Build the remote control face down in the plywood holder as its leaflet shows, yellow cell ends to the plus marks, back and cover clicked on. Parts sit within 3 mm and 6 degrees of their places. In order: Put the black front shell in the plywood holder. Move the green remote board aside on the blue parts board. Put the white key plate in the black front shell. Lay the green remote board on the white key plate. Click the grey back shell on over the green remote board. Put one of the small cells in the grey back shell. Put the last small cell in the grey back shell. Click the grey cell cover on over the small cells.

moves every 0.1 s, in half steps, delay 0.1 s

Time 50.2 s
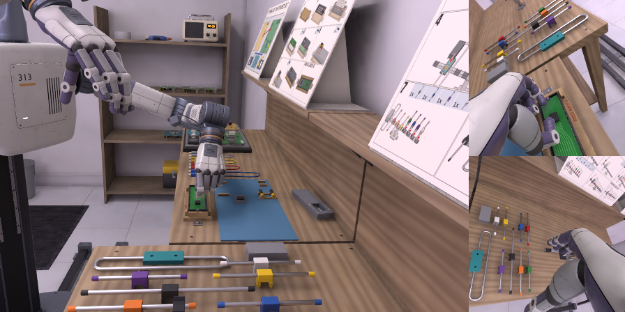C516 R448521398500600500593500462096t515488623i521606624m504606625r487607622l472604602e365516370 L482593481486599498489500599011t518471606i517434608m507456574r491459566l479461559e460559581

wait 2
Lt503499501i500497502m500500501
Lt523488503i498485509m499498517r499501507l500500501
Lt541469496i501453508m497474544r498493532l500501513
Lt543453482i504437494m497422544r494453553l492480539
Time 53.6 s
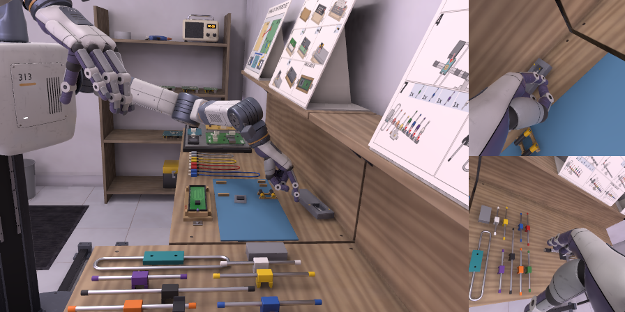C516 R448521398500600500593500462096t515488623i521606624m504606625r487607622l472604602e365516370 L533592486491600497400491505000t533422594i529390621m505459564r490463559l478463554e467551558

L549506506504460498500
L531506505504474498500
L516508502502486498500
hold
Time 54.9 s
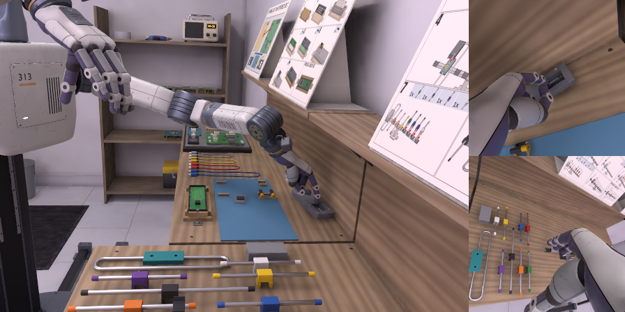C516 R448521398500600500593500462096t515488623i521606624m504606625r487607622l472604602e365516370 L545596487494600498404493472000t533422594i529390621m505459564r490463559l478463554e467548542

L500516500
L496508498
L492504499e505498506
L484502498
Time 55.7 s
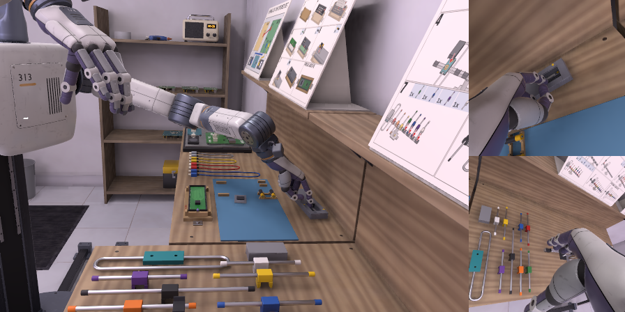C516 R448521398500600500593500462096t515488623i521606624m504606625r487607622l472604602e365516370 L540599487494600497404493472000t533422594i529390621m505459564r490463559l478463554e466551546

L470500497
L480500498
L488500499
L494492499
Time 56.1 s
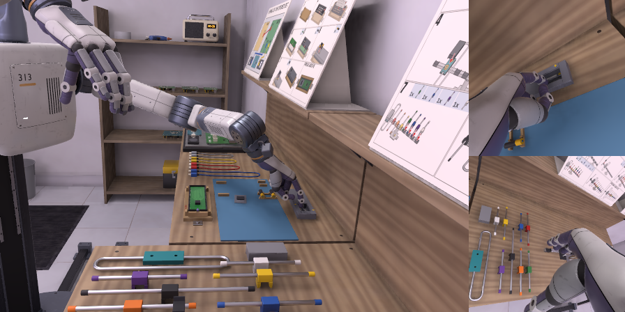C516 R448521398500600500593500462096t515488623i521606624m504606625r487607622l472604602e365516370 L534599486494600498404494472000t533422594i529390621m505459564r490463559l478463554e466553550

L498482498
L500474498
L500474500
L500484500
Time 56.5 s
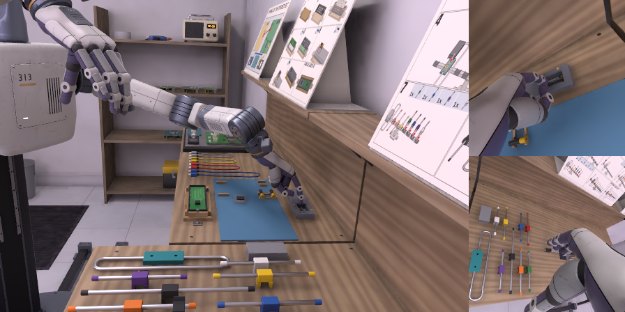C516 R448521398500600500593500462096t515488623i521606624m504606625r487607622l472604602e365516370 L534596486494600498404493472000t533422594i529390621m505459564r490463559l478463554e466552550

hold
L500500500
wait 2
Lt500502502m500501501
Lt499515516i498501502m500502513r500499500
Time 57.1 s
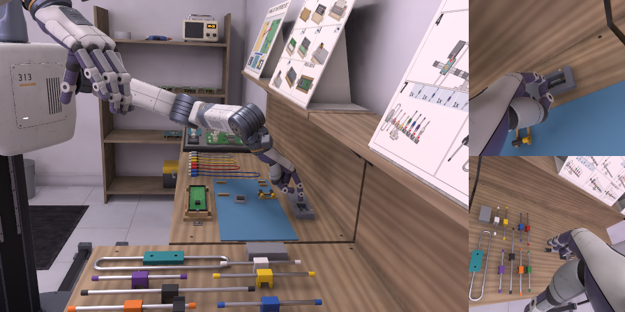C516 R448521398500600500593500462096t515488623i521606624m504606625r487607622l472604602e365516370 L534594486494600498404493472000t533422594i529390621m505459564r490463559l478463554e467551550

Lt494544531i497502503m500490541r500499501l500500501
Lt489571527i496504502m500458556r500498505l501500502
Lt485571512i497504502m501436544r500499504l501499504
Lt488548498m501453519r500500503
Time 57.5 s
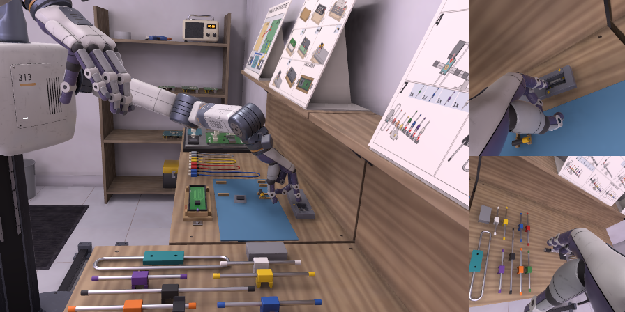C516 R448521398500600500593500462096t515488623i521606624m504606625r487607622l472604602e365516370 L534594486494600498404493472047t525478627i525395625m505436618r490461562l479463556e467551550

Lm501471502r500500502
hold
Ll500499501
Lt499495501i499504501m500502499r500499502l500499501
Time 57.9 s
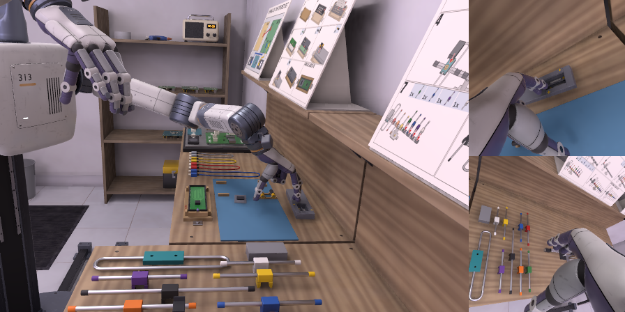C516 R448521398500600500593500462096t515488623i521606624m504606625r487607622l472604602e365516370 L534594486494600498404493472096t516512623i524395624m506395626r490461564l479462558e467551550

L502494502t499482502i499515501m500511500
L506488503502502498500m500512500
L519478510501506494500t500487500i500510499m500512500
L532474518501514490500t500496500i501509500m500512500
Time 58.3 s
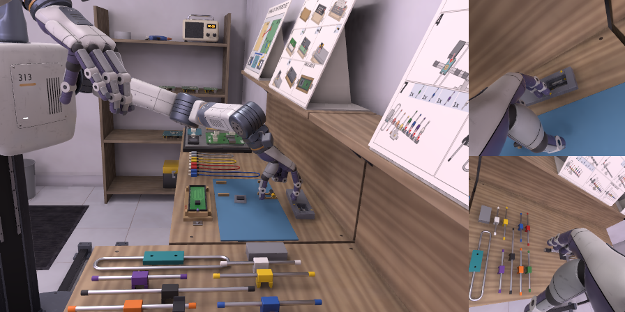C516 R448521398500600500593500462096t515488623i521606624m504606625r487607622l472604602e365516370 L535593486494600498404494473073t515496625i523409625m506406625r490460566l479461559e467551550

L552476530502522486500t500496500i501505500m500505500
L563484539504528481500t500497500i500504500m500505500
L561502537504526481500t500494500m500501500e502494536
L550520531502522486500t500499500m500502500
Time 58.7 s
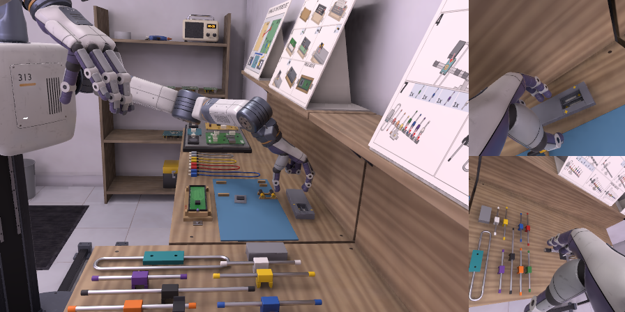C516 R448521398500600500593500462096t515488623i521606624m504606625r487607622l472604602e365516370 L545589493505600500401505488060t515490625i524416625m506414625r490460566l479461559e468549555

L530526519501514490500t500494500i500504500m500504500r500499499
L513524509t500501500i500501500m500502500r500499500
L504514502500502498500i500499500
Li500498500r500500501
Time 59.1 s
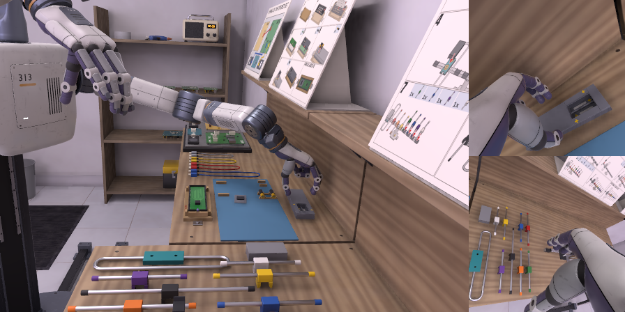C516 R448521398500600500593500462096t515488623i521606624m504606625r487607622l472604602e365516370 L551593496510599500401510496055t515487625i524418625m506417625r490459566l479461559e467550559

hold
hold
L498508498500500504500
L498516496501500508500
L500526496499500512500
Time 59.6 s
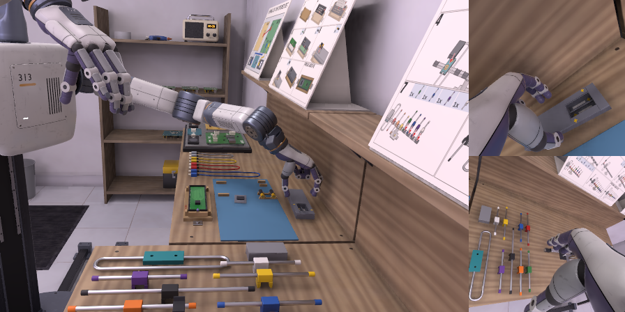C516 R448521398500600500593500462096t515488623i521606624m504606625r487607622l472604602e365516370 L551594496509600501400509496057t515489625i524417625m506417625r490460566l479461559e467550558

L502532498499500512500
L502528500499500510500
L500520500499500506500
hold
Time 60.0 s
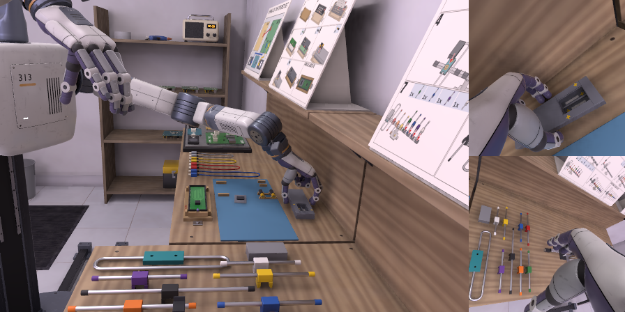C516 R448521398500600500593500462096t515488623i521606624m504606625r487607622l472604602e365516370 L551600495501600500400501496057t515489625i524417625m506417625r490460566l479461559e467551555

L500504500
hold
Lt500488500i500512500m500512500
hold
Lt500489500i500512500m500512500
